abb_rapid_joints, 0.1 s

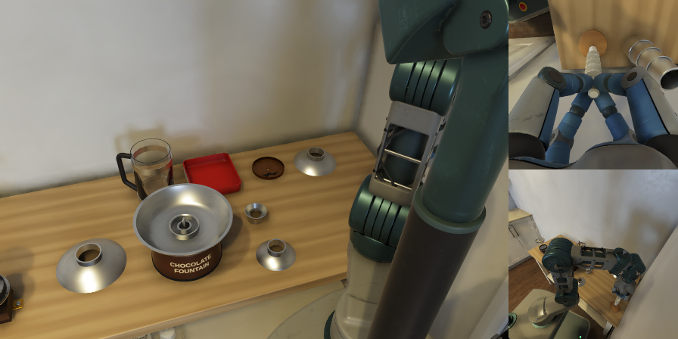R joints 46 18 -3 113 0 70 -1, 307 -395 240, 0 0 -100, 45 -89 0, 8, tips 0 -13 157, 14 0 157, 0 14 157, -13 0 157. Torso joints 591. Camera -186 433 914, 62 -44 -65, -56 -83 2
MoveAbsJ [46.0,18.4,-2.8,112.9,0.1,69.7,-1.4], vmax, fine, tool0;
g_MoveTo 7.9;
Set_thumb [0.0,-13.0,156.7];
Set_index [13.9,0.0,156.7];
Set_middle [0.0,13.9,156.7];
Set_ring [-13.0,0.0,156.9];
Set_torso [591.4];

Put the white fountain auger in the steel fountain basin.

MoveAbsJ [42.5,18.5,-7.1,116.3,0.2,70.6,1.9], vmax, fine, tool0;
g_MoveTo 0.0;
Set_thumb [0.0,0.5,148.9];
Set_index [-6.5,0.0,144.5];
Set_middle [0.0,-7.1,144.1];
Set_ring [7.7,0.0,144.3];
